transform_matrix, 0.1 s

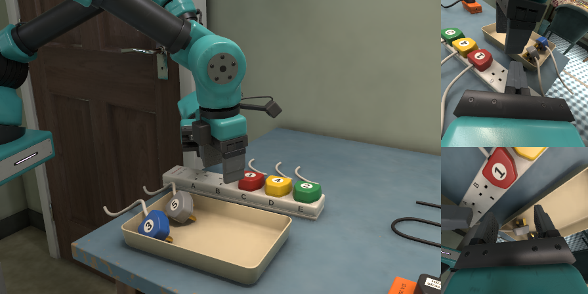R 736 -25 90, 2 7 -100, 73 -68 -4, 67. L 680 49 81, 42 -88 -22, -90 -43 0, 0. Camera 953 -710 390, -29 89 -34, 95 30 -1
right matrix: 0.686 0.728 0.019 0.736 0.725 -0.685 0.075 -0.025 0.068 -0.037 -0.997 0.090; gripper: 0.067
left matrix: 0.093 -0.901 0.423 0.680 -0.200 -0.433 -0.879 0.049 0.975 -0.003 -0.221 0.081; gripper: 0.000

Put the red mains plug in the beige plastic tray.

right matrix: 0.823 0.569 0.009 0.758 0.568 -0.822 0.020 0.013 0.018 -0.011 -1.000 0.085
left matrix: 0.094 -0.900 0.425 0.689 -0.200 -0.435 -0.878 0.048 0.975 -0.003 -0.221 0.078
